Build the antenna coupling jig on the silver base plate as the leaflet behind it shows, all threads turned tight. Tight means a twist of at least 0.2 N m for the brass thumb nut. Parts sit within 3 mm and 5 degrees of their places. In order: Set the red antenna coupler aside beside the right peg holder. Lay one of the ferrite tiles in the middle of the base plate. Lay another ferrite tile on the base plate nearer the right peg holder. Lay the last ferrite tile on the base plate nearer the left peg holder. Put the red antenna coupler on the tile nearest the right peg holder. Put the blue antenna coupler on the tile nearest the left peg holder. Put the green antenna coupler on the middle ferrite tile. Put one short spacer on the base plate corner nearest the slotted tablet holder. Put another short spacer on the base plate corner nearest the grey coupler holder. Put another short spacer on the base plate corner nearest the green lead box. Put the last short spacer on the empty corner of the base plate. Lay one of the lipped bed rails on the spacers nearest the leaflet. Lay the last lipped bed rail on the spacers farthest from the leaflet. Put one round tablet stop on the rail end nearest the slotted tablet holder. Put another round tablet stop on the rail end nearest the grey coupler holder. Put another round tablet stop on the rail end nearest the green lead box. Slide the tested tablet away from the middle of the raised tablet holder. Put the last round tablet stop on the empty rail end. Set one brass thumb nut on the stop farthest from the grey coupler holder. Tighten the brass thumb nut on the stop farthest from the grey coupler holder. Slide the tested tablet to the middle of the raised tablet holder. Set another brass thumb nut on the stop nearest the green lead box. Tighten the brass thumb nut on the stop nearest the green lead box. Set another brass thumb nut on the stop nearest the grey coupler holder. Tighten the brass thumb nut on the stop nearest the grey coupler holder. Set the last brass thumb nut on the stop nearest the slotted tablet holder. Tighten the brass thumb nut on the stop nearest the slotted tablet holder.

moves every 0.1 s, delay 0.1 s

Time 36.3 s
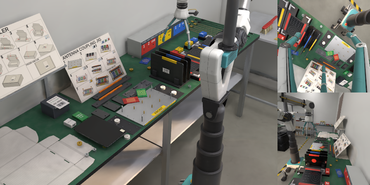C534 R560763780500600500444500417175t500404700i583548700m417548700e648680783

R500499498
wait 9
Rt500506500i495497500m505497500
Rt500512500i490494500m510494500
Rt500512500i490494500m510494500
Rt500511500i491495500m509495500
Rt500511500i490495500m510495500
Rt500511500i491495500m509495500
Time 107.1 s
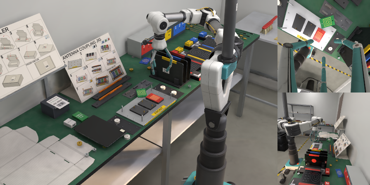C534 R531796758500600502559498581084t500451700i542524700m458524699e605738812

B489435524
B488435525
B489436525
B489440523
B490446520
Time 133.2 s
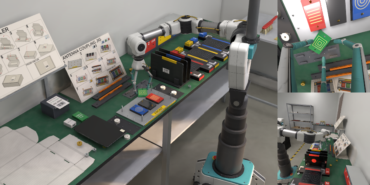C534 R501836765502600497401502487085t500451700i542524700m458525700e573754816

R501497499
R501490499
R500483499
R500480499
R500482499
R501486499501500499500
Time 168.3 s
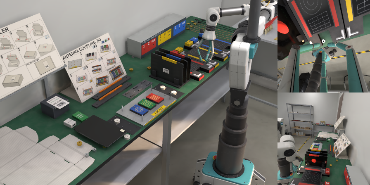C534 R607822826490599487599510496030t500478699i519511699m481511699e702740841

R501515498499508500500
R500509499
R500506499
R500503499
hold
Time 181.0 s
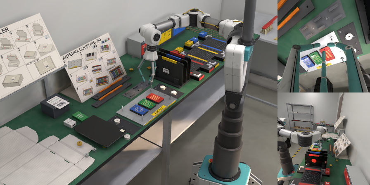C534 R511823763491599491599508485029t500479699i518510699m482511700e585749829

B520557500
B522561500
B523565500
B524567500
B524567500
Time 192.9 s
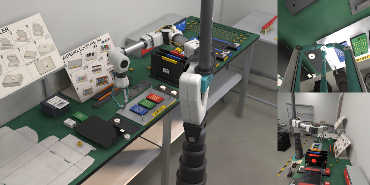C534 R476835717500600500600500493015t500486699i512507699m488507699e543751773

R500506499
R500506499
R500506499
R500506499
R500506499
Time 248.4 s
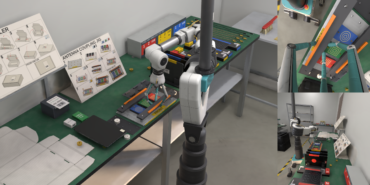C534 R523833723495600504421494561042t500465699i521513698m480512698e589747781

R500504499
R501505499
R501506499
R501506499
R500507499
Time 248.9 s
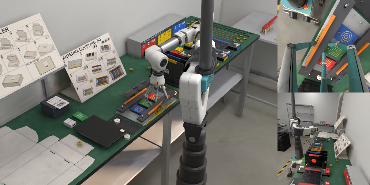C534 R523835723495600504421494561042t500465699i521513699m481512698e589747781

R500498499t500517497i499490498m501490499
hold
hold
R501499499
hold
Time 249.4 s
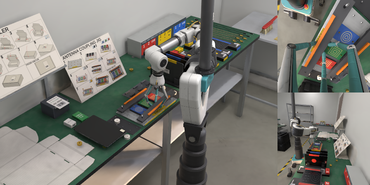C534 R523835723496600504421494561042t500465699i521513698m480512698e589748781

hold
hold
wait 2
R501499498
R501499498500501500500
hold
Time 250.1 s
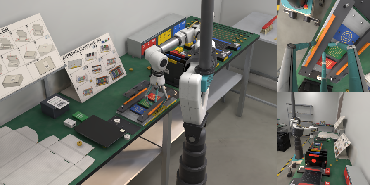C534 R523835723495600504421494561042t500465699i521513698m481512698e589747781

R501499498
R501499498
Rt500515497i491494497m509494497
R500499499500499500500
R499499499
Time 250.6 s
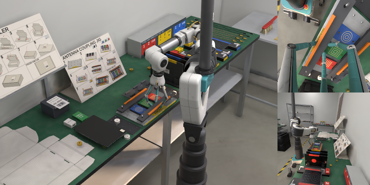C534 R524835723495600504421494562042t500465699i520513698m481513698e589748781

Rt500513498i495492498m506492498
R499499499t500512498i496492498m503492498
R500500499i498493499m502493499
Rt500511498m501494499
R500501499i499494499
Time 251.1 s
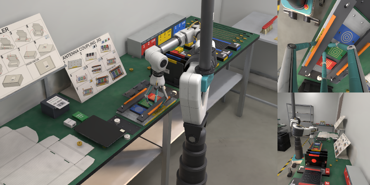C534 R523836723496600504421494561041t500465699i519514698m482513698e589748781

R500502499
R500504499
R500504498
R500504498
R500503499
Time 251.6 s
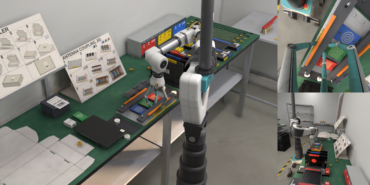C534 R523837723495600504421494561041t500465699i520514698m481514698e588748781

R501503499
hold
Rt500512498i499492499m502493499
hold
hold
R500499499
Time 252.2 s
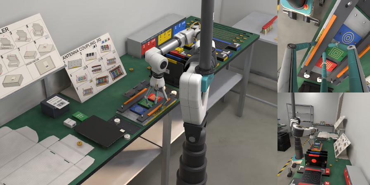C534 R523838723495600504421494561041t500466699i520514698m481514698e588749781

hold
hold
hold
R500499499
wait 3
Rt500509499i500494500m501495499
Rt500503500i500498500m500498500
Rt500499500i501500500m499500500
Ri501501500m499501500
Rt500499500i502501500m498501500
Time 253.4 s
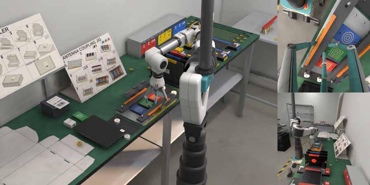C534 R523838723495600504421494561043t500464700i520514698m481514698e588748781

R501499498t500498500i503501500m497501500
Rt500495500i508503500m493503500
Rt500494500i510504501m489505501
Rt500498500i508503501m490504501
Rt500502500i505502501
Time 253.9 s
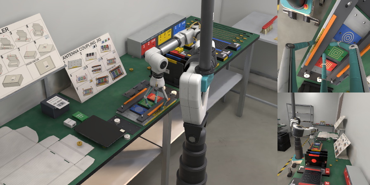C534 R523838723495600504421494561061t500458699i529518699m471518699e588749781

R501498499t500504500
R501492500m499500500
R502485501t500502500i498498500m502498500
R505479505500502501500t500507500i493495500m507495500
R509478510500505501500t500512500i491494500m509494500
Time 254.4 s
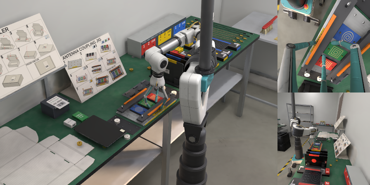C534 R523836724495600504421494561063t500462700i532519699m468519699e589748781

R512480516499513500500t500505499i495497499m505497499
R515483521499522500500t500511498i487493497m513492497
R519487527498533500500t500516496i480488494m521488494
R524489534498541500500t500499501i501501501m499501501
R527492539497547500500t500494502
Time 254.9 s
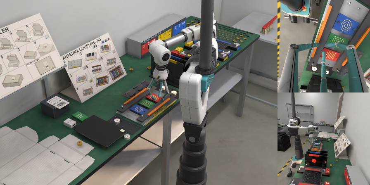C534 R528829730496600503436495576022t500479697i514508696m486508696e602744779

R530494542497551500500
R530496544498552500500i504502501
R530498544498553499500e553493476
R530499544498552499500
R530500542498551499500
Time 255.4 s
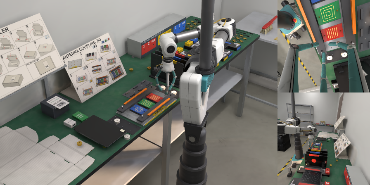C534 R540827748498600502500498600040t500473699i523513699m477513699e626740771

R527501538499545499500
R523502532500539499500
R517502524500530499500
R512503517500522499500
R508503511500514500500
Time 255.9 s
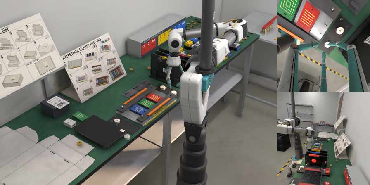C534 R551828764500600500561500579040t500473699i523513699m477513699e639738763

R505503507500509500500
R503503503
R502502501
Re503503498
hold
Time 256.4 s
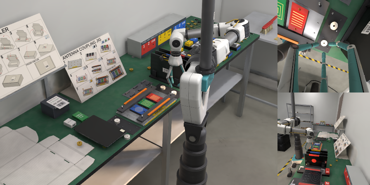C534 R553830766500600500570500572040t500473699i523513699m477513699e640738762

hold
hold
R500499498
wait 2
R501506499
R501514499
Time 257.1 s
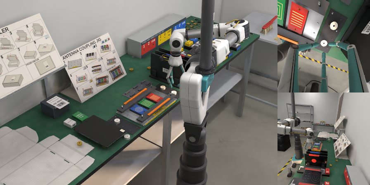C534 R553830766500600500569500572040t500473699i523513699m477513699e640738762

R501522499
R501526499
R501525499
R501522499
R500517499
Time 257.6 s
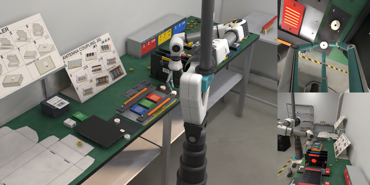C534 R553838767500600500569500572040t500473699i523513699m477513699e638738763

R500513499
R500507499
hold
hold
Rt500502500i498499500m502499500
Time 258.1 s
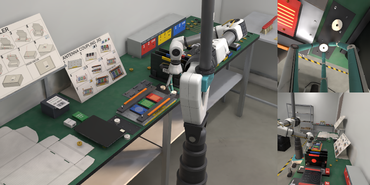C534 R553844767500600500569500572040t500473699i523513699m477513699e636738765

Rt500504500i496498500m504498500
Rt500504500i496498500
Rt500504500i496498500m504498500
Rt500504500i496498500m504498500
Rt500504500i496498500m504498500
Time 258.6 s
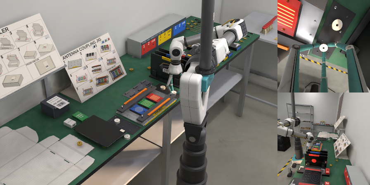C534 R553844767500600500569500572029t500479699i518511699m482511699e636738765

Rt500501500i499499500m500499500
Rt500504499i494496498m506496498
Rt500506498i491495497m509495497
Ri492495497
Rt500507498i491495497m509495497
hold
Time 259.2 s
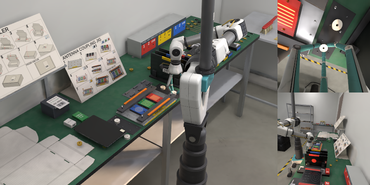C534 R553844767500600500569500572026t500481699i517510699m483510699e637738765

hold
R500492498
R500483498
R500470496e509501493
R498461492e509500493
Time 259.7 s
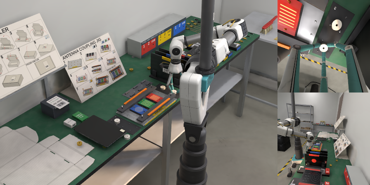C534 R553841766500600500569500572026t500481699i517510699m483510699e637738764

R495458481e506503495
R491462470
R488474463
R488486463
R490496469
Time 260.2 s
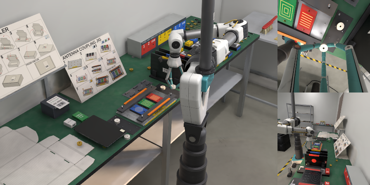C534 R550827757500600500569500572026t500481699i517510699m483510699e638739763

R493501476
R495502483
R497502488
R498502492
R499502495
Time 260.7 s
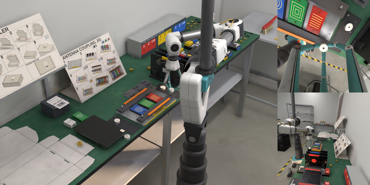C534 R548827749500600500569500572026t500481699i517510699m483510699e633739767

hold
hold
R501500499
hold
Ri491496497
hold
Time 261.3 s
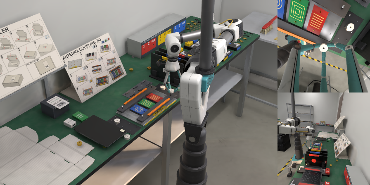C534 R547828749500600500569500572026t500481699i517510699m483510699e633739767

hold
R500500499
R500501499
R499503500
R500504499
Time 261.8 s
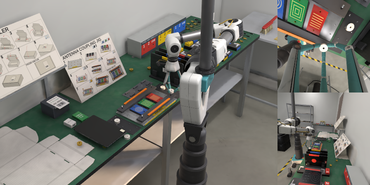C534 R547829749500600500569500572026t500481699i516510699m483510699e632739767

R500505499
R500505498
R500505499
R500505499
R500505499
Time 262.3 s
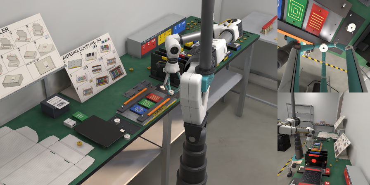C534 R547831749500600500569500572026t500481699i516510699m483510699e632739768

R500505498
R500505498
R500505498
R501506499
R501506499
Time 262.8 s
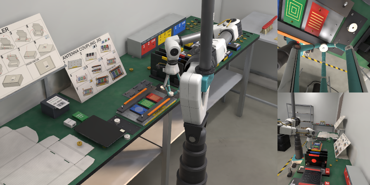C534 R547834749500600500569500572026t500481699i516510699m483510699e631740768

hold
R500502499
hold
hold
hold
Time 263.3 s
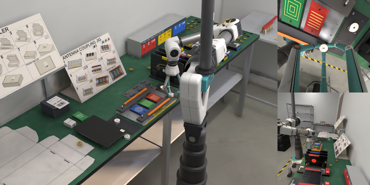C534 R547836749500600500569500572026t500481699i516510699m483510699e631740768

hold
Rt500505499i494497499m507496498
Rt500502500i498499500m503499500
Rt500499500i501500500m499500500
Rt500499500i501501500m499501500
Rt500498500i501501500m498501500
Rt500497500i502501500m498501500
Ri503501500m497501500
Rm497502500
hold
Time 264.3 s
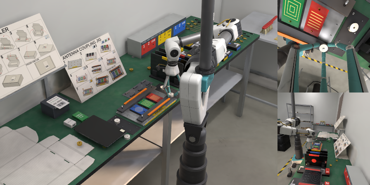C534 R547836749500600500569500572033t500477699i520512699m480512699e631740768

Ri501501500
R500498499
R500491500m501499500
R499483503t500498500i502502500m499500500
R496477512501502500500t500497500i502501500
R492476524500504500500
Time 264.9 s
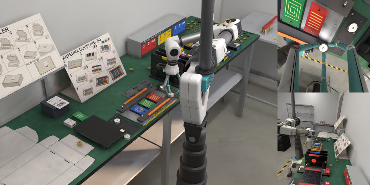C534 R547834750500600500569500572036t500476699i521513699m478513699e631739768

R486481539500507500500i501500500
R483487550500508500500
R482493553500509500500
R484497550501508500500
R487500541501507500500
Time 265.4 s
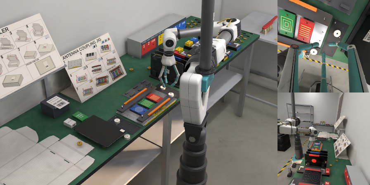C534 R542827765500600500575500566040t500474699i523514699m477513699e629739769

R489501533501505500500
R492502523501504500500
R494503516501503500500
R497503510
R499503506
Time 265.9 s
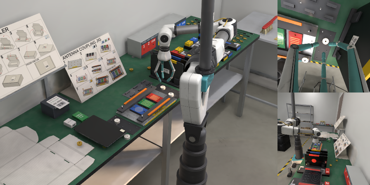C534 R537828779500600500580500560040t500474699i523514699m477513699e625740772

R500503503500501500500
R500503500
hold
hold
hold
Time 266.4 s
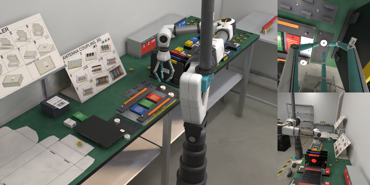C534 R537830781500600500581500559040t500474699i523514699m477513699e624740772

hold
R500506499
R500513499
R501522499
R501525499
R501525499
